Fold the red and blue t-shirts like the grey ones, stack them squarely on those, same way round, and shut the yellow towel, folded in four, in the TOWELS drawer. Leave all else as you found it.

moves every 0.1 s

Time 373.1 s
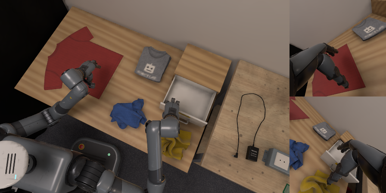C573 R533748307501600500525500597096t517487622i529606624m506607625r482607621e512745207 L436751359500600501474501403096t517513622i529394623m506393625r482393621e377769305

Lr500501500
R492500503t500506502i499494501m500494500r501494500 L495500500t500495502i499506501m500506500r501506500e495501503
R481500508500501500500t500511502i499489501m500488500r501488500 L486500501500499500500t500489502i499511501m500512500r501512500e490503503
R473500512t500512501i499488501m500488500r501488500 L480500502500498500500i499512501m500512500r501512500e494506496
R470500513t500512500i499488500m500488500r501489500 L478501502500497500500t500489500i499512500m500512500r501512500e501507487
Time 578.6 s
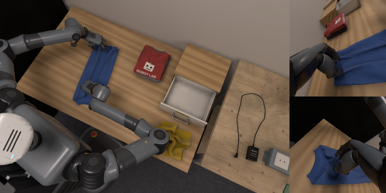C573 R426777343491599506423489562026t517526623i525568625m506568625r485569621e519724270 L431777416496600501400496496024t517474623i525433624m506433624r486433621e340708369

R510496496498518497500 L472492465500485498500
R510497496498518496500 L474494463499484498500
R509499496498517497500 L477497463499484498500
R508500497498516498500 L481499464499484499500
R507500498499515499500 L484500466499484499500
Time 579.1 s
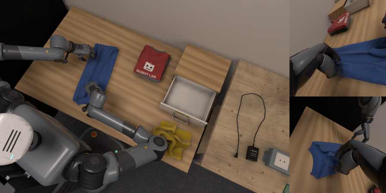C573 R431776341497600505444494583026t517526623i525568625m506568625r485569621e517732263 L419775398499600501405499469024t517474623i525433624m506433624r486433621e320694358

R506501499499514499500 L486501467500484500500
R504501499499513499500 L487502470500485500500
R504501498500512500500 L488503473500486500500
R503501499500511500500 L489503476500488500500
R503502499499510499500 L490503478500489500500
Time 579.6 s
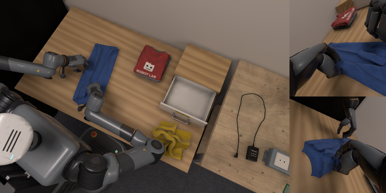C573 R434777341498600504466495594026t517526623i525568625m506568625r485569621e514738260 L412776382500600501416500445024t517474623i525433624m506433624r486433621e313688350

R502502500499509499500 L491504480499490500500
R501502500500507500500 L492504482499491500500
R501501500500504500500 L495502489500495500500
hold
hold
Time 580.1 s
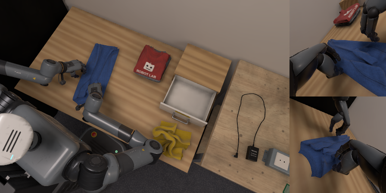C573 R435777341499600504477496597026t517526623i525568625m506568625r485569621e512740259 L409777374500600500424500435024t517474623i525433624m506433624r486433621e311687348

hold
hold
hold
R499500499
hold
hold
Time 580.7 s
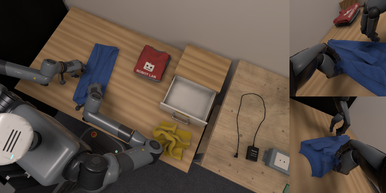C573 R435777340499600504476496597026t517526623i525568625m506568625r485569621e512740259 L409777374500600500424500435024t517474623i525433624m506433624r486433621e311687348

hold
L501500500
R501500500 B500500502
R502500500500501500500 L502500499 B500500505
R502500499 L502500499500501500500 B500500508
R502500499 L503500500 B500500510
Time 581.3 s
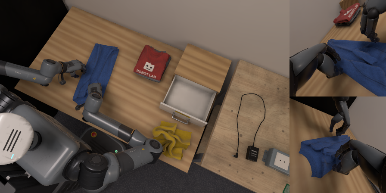C573 R434777341499600503476496597026t517526623i525568625m506568625r485569621e512740260 L409777374500600500424500435024t517474623i525433624m506433624r486433621e310688347

R503500499500501500500 L504500500500501500500 B500500511
R505500498500502500500 L506500499500502500500 B500500513
R506500497500502500500 L509500499500502500500e502507505 B500500515
R507500497500502500500 L510500499500502500500 B500500517
R508500497500503500500 L511499500500503500500 B500500518
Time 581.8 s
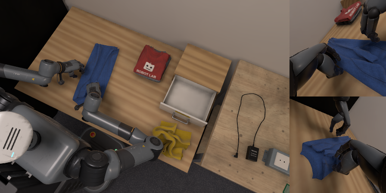C573 R432777341499600503474496597026t517526623i525568625m506568625r485569621e513740263 L406777374500600500426500433024t517474623i525433624m506433624r486433621e307692344

R509500497500503500500e505497494 L513500499500503500500 B500500520
R510500496500503500500e506496493 L514500499500503500500 B500500521
R511500496500504500500e505497492 L515500499500504500500 B500500522
R512500496500504500500 L516499500500504500500 B500500522
R512500495500504500500 L517500499500504500500 B500500523
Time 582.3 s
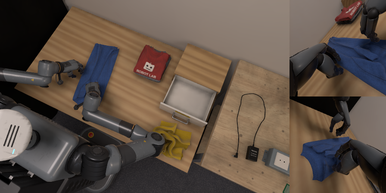C573 R431778342499600504473496596026t517526623i525568625m506568625r485569621e515739268 L405777374500600500426499432024t517474623i525433624m506433624r486433621e302700340

R513500495500504500500 L518500499500504500500 B500500523
R513500495500505499500 L518500499500504499500 B500500524
R513500495500505499500 L518500499500505499500 B500500523
R513500495500504500500 L518500499500505500500 B500500523
R514500495500504500500 L519499499500504500500 B500500522
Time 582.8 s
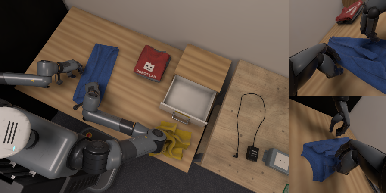C573 R431777342499600504473496596026t517526623i525568625m506568625r485569621e517738272 L404778374500600499427500432024t517474623i525433624m506433624r486433621e300709336

R514500496500505500500 L519499499500504500500 B500500522
R513500496500505500500 L518500499500504500500 B500500521
R512501495500504500500 L517500500501504500500 B500500520
R511500495500503500500 L516500499501504500500 B500500519
R511500496500504500500 L515500499500504500500 B500500517
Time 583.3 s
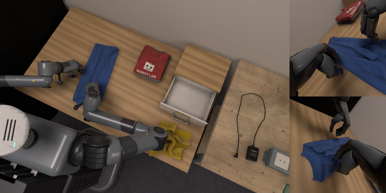C573 R431778342499600504472496596026t517526623i525568625m506568625r485569621e519736274 L404778374500600500427500432024t517474623i525433624m506433624r486433621e300716333

R511500496500504500500 L515499500500504500500 B500500515
R511500497500503499500 L514499500500503500500 B500500513
R509500497500503500500 L513500499500503500500 B500500512
R507500497500503500500e497509484 L511500499500503499500 B500500510
R506500497500502500500e492517479 L509500499500502499500 B500500507
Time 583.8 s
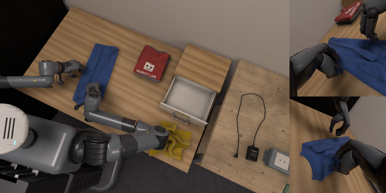C573 R432778342499600504474496596026t517526623i525568625m506568625r485569621e519736274 L406778374500600500426500433024t517474623i525433624m506433624r486433621e301720332

R506500497500502500500e493515481 L508499499500502500500 B500500505
R505500498e496508488 L507500500
R504500499500501500500 L505500500500501500500
R503500500 L503500500500501500500
L502500500
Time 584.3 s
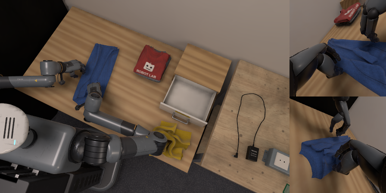C573 R434778341499600504475496597026t517526623i525568625m506568625r485569621e518740269 L408777374500600500425500434024t517474623i525433624m506433624r486433621e302722333

R501500499500501500500 L502500500
hold
hold
hold
Rt500496500i500503500m500504500r500503500 L498500490500499500500t500503500i500496500m500497500r500496500
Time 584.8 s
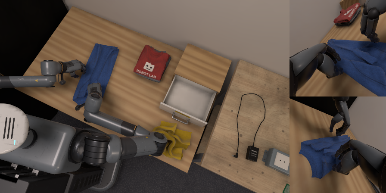C573 R434778341499600504476496597026t517526623i525568625m506568625r485569621e518740268 L408777374500600500425500434024t517474623i525433624m506433624r486433621e303722333

R500501499499501500500 L495501480500498500500
R499502497m500503500 L493502475500497500500i500497500
R499504497 L493503473500496500500
R499506496499501499500 L493505470500496500500
R499508495499502499500 L493508469500496500500
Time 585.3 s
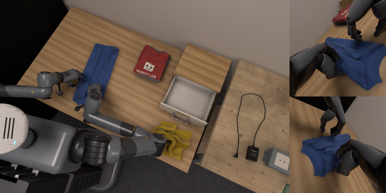C573 R434780339500600502478498598033t517522623i526571625m506572625r485571621e517741268 L405780359500600500429500429030t517477623i526429625m506430624r485429621e298724326

R498511493499502500500 L493510470500495500500
R498514492499502500500 L493513472500495500500
R498515492 L494514476500495500500
R498516492499501500500 L495515479500495501500
R498517491500501500500 L496516484501497500500
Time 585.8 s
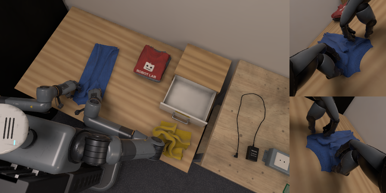C573 R433788335500600501481499598033t517522623i526571625m506572625r485571621e515744264 L401787345500600501436500423030t517477623i526429625m506430624r485429621e296731316

R498516492502501499500 L497517487502499499500
R497517492503500499500 L498517490503499499500
R498517493503500499500 L498517493503500499500
R499511495502500499500 L499511497502500500500
hold
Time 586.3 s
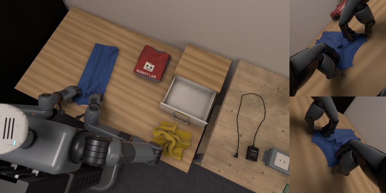C573 R432795332501600505481495598033t517522623i526571625m506572625r485571621e513746258 L400794342501600505437505423030t517477623i526429625m506430624r485429621e295735309

hold
hold
Rt500504500i500496500m500496500r500497500 Lt500497500i500503500m500503500r500503500
Rt500505500i500495500m500495500r500496500 Lt500496500i500504500m500504500r500504500
R501502500t500505500i499495500m500495500r500496500 Li500504500m500504500r500504500
Rt500504500i499494500m500494500r500496500 Lt500497500i500505500m500504500r500504500
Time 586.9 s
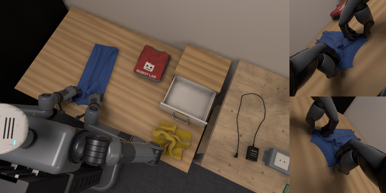C573 R432795332501600506481495598024t517527623i525567625m506567625r486567621e513746258 L400794342501600505437505423023t517473623i525433625m506434624r486433621e295735309

R501502500t500503500i499494500m500494500r500496500 Lt500497500i500505500m500504500r500504500
Rt500503501i499494500m500494500r500496500 Li500505500m500505500r500504500
Rt500503500i499493499m500494499r500496500 Lt500497500i499505500m500505500r500504500
Rt500504500i499493499m500494499r500496500 Lt500497500i499505500m500505500r500504500
Rt500506500i499493500m500494500r500496500 Lt500497500i499506500m500505500r500504500
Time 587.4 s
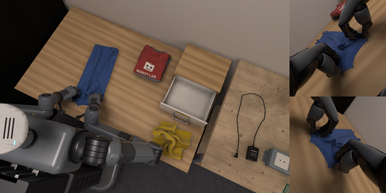C573 R432795332501600506481495598012t517531624i525560625m506559624r486561621e513746258 L401794342501600505437505423013t517469623i525439625m506440625r486439621e295735309

Rr500496500 Lt500497500i499506499m500505500r500504500
Rt500505500i499493499m500495500r500496500 Lt500497500i499507499m500505500r500504500
Rt500506500i499491499m500494500r500496500 Lt499496501i499506500m500505500r500505500
Rt500506500m500494500r500496500 Lt499496500i500505500m500506500r500505500
Rt500507499i499492498m500494499r500496500 Lt500495500i499506499m500506499r500505500
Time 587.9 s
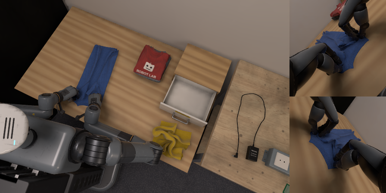C573 R431794332501600506481495598000t517536625i524552626m506553626r487555621e513746258 L401794342501600505437505423002t517465624i524447625m506447626r487446621e295735309

Rt500508499m500497499r500496500 Lt500493499i499507498m500507499r500505500
Rt501512496i499493497m500495497r501493500 Lr500505500
Rt503523491i499487495m500492496 Lr500504500
Rt504533485i498481491m500488494 Lt501489497i499506498m500504498
Rt505534485 Lt502478492i499512495m500507496
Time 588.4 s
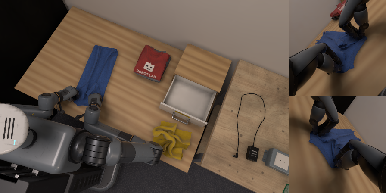C573 R432795332501600506481495598000t516540624i523546623m506552625r487548621e513746258 L401794342501600505437505423000t517463624i524449625m506450626r487452621e295735309

Lt504469486i499518492m500510494
Lt504469486
L500501501
R501502500
R501502501 L500501502
hold
R501502501 L500501502
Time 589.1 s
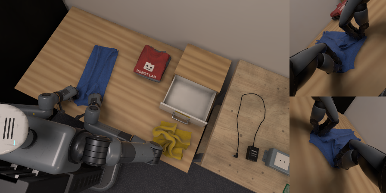C573 R432795332501600505481495598000t515540624i523547624m506552625r487548621e513746259 L401794342501600505437505423000t516462624i524449625m506450625r487452621e295735309

R502502502
L500501502
hold
hold
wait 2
R502497504499500500500 L501496504499500500500
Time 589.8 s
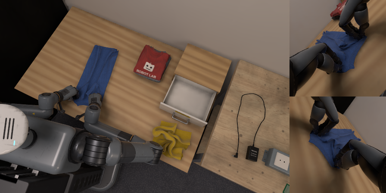C573 R432795332501600505481495598000t515540624i523547624m506552625r487548621e513746259 L401794343501600505437505423000t516462624i524449625m506450625r487452621e295735310

R503491507498500501500 L502490507498500500500
R503485509497500501500 L503485509498500501500
R502482509497500501500 L503482509498500501500
R502483508 L503482508498500500500
R502486507498500500500 L502486507498500500500e503506497
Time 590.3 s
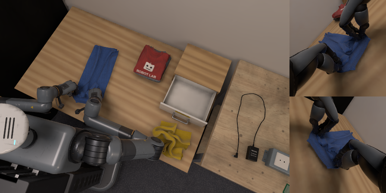C573 R433787337500600501481499598000t515541624i523547624m506552625r487548621e514744263 L402786347500600501437501422000t516462624i524449625m506450625r487452621e296732315

R501492504 L501492504e503511491
Le501506495
hold
L500500500
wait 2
R501493504499500500500 L502493504499501500500e512526476
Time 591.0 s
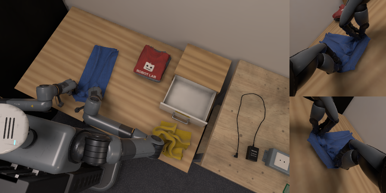C573 R433785338500600500481500598000t515541624i523547624m506552625r487548621e514744265 L402784348500600500437500422000t516462624i524449625m506450625r487452621e297735312

R502487509498500501500 L503487509498501501500e521543463
R503484511498500501500 L501485511497500501500e523534475
R504484512498500501500 L502485512498500501500e519518496
R504484514497500500500 L504484514498500501500e514509511
R504484515496500500500 L504484516497500501500
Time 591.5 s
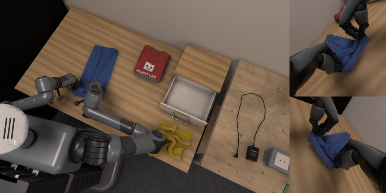C573 R435777343499600495481504598000t515541624i523547624m506552625r487548621e515742272 L403776354499600496436496423000t516462624i524449625m506450625r487452621e307749304

R504483517497500501500 L504483517497499501500
R505482518497500501500 L505482518497499501500
R506481520497500501500e501490520 L506481520497500501500
R506481523497500501500e501489522 L506481523497500501500
R506482526497500501500 L506482526497500501500
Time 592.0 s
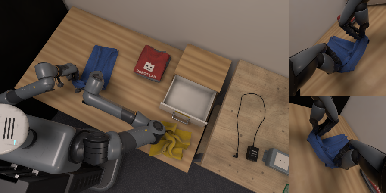C573 R437767354497599489481510598000t515541624i523547624m506552625r487548621e516738283 L406767364497599489437490423000t516462624i524449625m506450625r487452621e314749318

R507482528497500501500 L507483528497500501500
R508482530496500501500 L508483530496500501500
R509483532496500501500 L509483532496500501500
R509487534496500501500 L509487534496500501500
R509492534496500501500 L509492534496500501500
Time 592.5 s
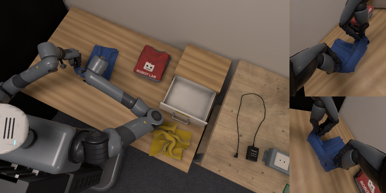C573 R441759369495598482481516597000t515541624i523547624m506552625r487548621e513733296 L410758379495598482437483424000t516462624i524449625m506450625r487452621e324745333

R509500534496500501500 L509500534496500501500
R509507534497500501500 L509508534497500501500
R509514533497500501500 L509515533497500501500
R509518532497500501500 L508518532497500501500
R508520530497500501500 L508520531497500500500
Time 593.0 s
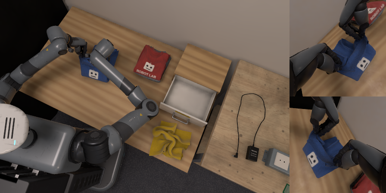C573 R446762387494596474480524595000t515541624i523547624m506552625r487548621e507730306 L415761397493596474438476426000t516462624i524449625m506450625r487452621e335740343

R507521528497501501500 L507521529498500500500
R506521525497501501500 L506520525498500501500
R506519523498500500500 L506519523498500501500
R506517521498500500500 L506518521498500500500
R506517519498500501500 L505517519498499500500
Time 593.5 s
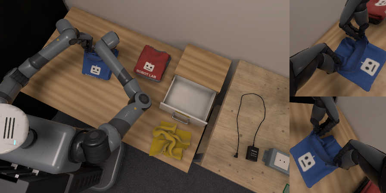C573 R450774403492594467480531593000t515541624i523547624m506552625r487548621e498729314 L419773413492594468438470428000t516462624i524449625m506450625r487452621e345736348

R504517517498500501500 L504517517498499501500
R504517515 L504517515498500501500
R504515514499500500500 L503516514
R504515513498500500500 L503515513499500500500
R503514512 L503514512498500500500
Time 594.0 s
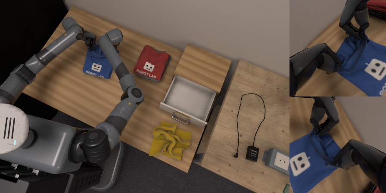C573 R452782411491593463479534592000t515541624i523547624m506552625r487548621e490727321 L421782421491593464438466429000t516462624i524449625m506450625r487452621e354733351

R502514510499500500500 L503513511
R501508506 L502508506500500501500
hold
L500499500
hold
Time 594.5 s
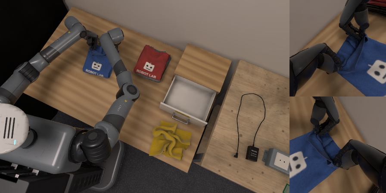C573 R453786414491592462479535591000t515541624i523547624m506552625r487548621e485726323 L422786424490592462439464430000t516462624i524449625m506450625r487452621e359730352

hold
hold
hold
R501501502 L501501499
R503502504 L502502499
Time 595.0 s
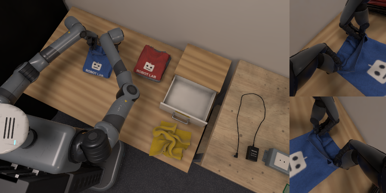C573 R453786414491592462479535591000t515541624i523547624m506552625r487548621e485726323 L422786424490592462439464429000t516462624i524449625m506450625r487452621e359730352

R503503505 L502503500
R504503506 L502503500
R504503505 L502502499
R503502504 L501502499
hold
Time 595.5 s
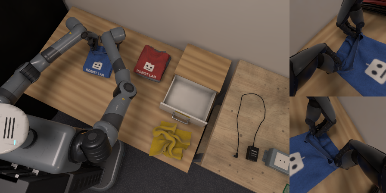C573 R455788417491592462479535591000t515541624i523547624m506552625r487548621e482724325 L423787424490592462439464429000t516462624i524449625m506450625r487452621e360731352

hold
hold
hold
R500500501t505528487i499485493m500490495r500501500 L501500500t504471487m500509495
R500500501501500500500t503514494i500497498m500500498r499509502 L501499501501500499500t503484493i500506497m500499498r499491501
R500499501t502491500i502517502m500513500r498524502 L501499502502500499500t501508499i502484502m500484500r498478502
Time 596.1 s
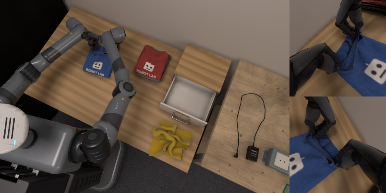C573 R455788418491592463479535592000t515541623i524548624m506553625r487550621e481724325 L423787424490592463438465429000t516462624i524449625m506449625r487450621e360731352

R501499502502500500500t502481500i502525501m500525500r498526501 L500499502t500524500i502475500m500472501r497471500
Rt501472501i502525501m500522500r498523499 L500499502502500500500t500528501i502476500m500476500r498478500
R501499501502500499500i501515499m500513499r499510498 L501499502502500499500t500518500i501486498m500486499r499489499
R501499502t500489500i501509499m500506499r500505499 L500499502502500499500t500506500i501493499r500496499
R501498501502501500500 L500498501502500499500
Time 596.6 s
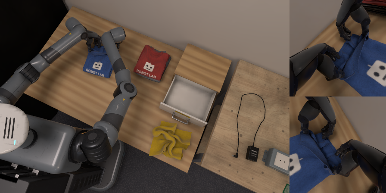C573 R456788419491594466479532593045t517515624i526576625m506578624r485578621e482725325 L423787425491594466438468428047t517486623i526422625m506421625r485421621e360731352

R499491500505500499500r500501500 L500491499504500499500i500499500
R500484498507500498500 L500483497507500499500
R499481494508500498500e525503485 L499481495509500498500
R498482490509500498500e526505483 L498483492509500497500
R496487485507500498500 L496488486507500498500
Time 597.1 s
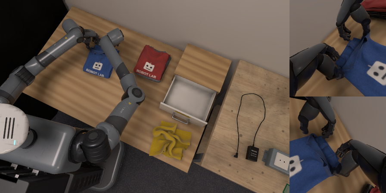C573 R455780417494598479481520596049t517514624i526579624m506580624r485579621e493727319 L423779424494598479437480425048t517486624i526421625m506421624r485421621e350736349

R494492480505500499500 L494492481504500499500
R493495474503500499500 L493495475503500499500
R492497471502500499500 L492496471502500499500
R492497472502500500500 L492498472502500499500
R493498476501500500500 L493499476e482507488
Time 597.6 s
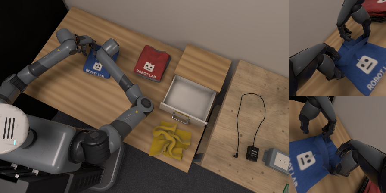C573 R451777403496599486481513597049t517514624i526579624m506580624r485579621e502733308 L419776411497599486437487423048t517486624i526421625m506421624r485421621e338743341

R496500486500500500500 L496500486500500500500e489502494
hold
L500501500
hold
hold
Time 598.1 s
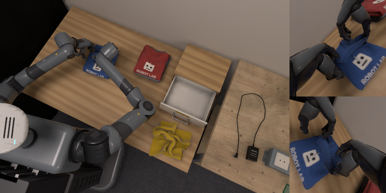C573 R450777400496599486481513597049t517514624i526579624m506580624r485579621e504734305 L418777407497599486437487423048t517486624i526421625m506421624r485421621e335744339

hold
R500500500501500500500 L501500497504500499500
L502501495508500498500
R500500500501500499500 L502502494509500498500
R500499500502500499500 L502502494510500497500
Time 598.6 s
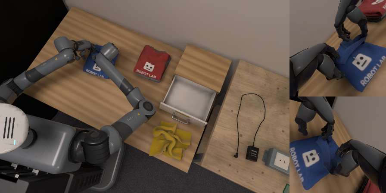C573 R450777400497599487481512598049t517514624i526579624m506580624r485579621e504734305 L419777406499600496437496422048t517486624i526421625m506421624r485421621e333746336

R500499500 L503503494511500497500
R500499500502500500500 L503505494512500497500
R500499500502500500500 L504506494513500497500
R500500500502500499500 L504507494514500496500
R500500501504500498500 L506510495515500496500
